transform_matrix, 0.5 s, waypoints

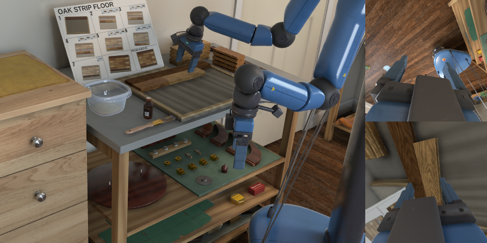R 570 -314 875, 20 -19 -96, -69 67 -28, 69. L 381 457 918, 0 0 -100, 0 -100 0, 94. Base. Camera 500 1690 1626, 3 -89 -45, -100 -7 7
right matrix: -0.702 -0.685 0.195 0.570 -0.713 0.674 -0.195 -0.314 0.002 -0.276 -0.961 0.875; gripper: 0.069
left matrix: 1.000 0.000 0.001 0.381 0.000 -1.000 0.000 0.457 0.001 0.000 -1.000 0.918; gripper: 0.094
base: 0.000 0.000 0.000

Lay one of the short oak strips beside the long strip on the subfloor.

right matrix: -0.684 -0.702 0.199 0.566 -0.730 0.658 -0.185 -0.505 -0.001 -0.271 -0.962 0.922; gripper: 0.074
left matrix: 1.000 0.000 0.001 0.381 0.000 -1.000 0.001 0.457 0.001 -0.001 -1.000 0.918
